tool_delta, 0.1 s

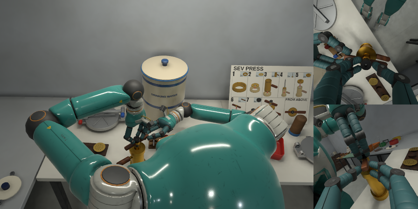R -27 762 714, -73 4 -68, -63 35 69, 16, tips 0 -17 145, 12 16 147, -12 17 147. L -69 730 677, 1 100 1, -63 1 -77, 24, tips 0 23 146, 12 -18 147, -12 -17 147. Base. Camera 906, 1 64 77, 100 -1 0

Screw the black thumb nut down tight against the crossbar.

R500500500500500500499t500500500i500500500m500500500 L500501499500500462510t500502500i500493500m500493500 B500500500
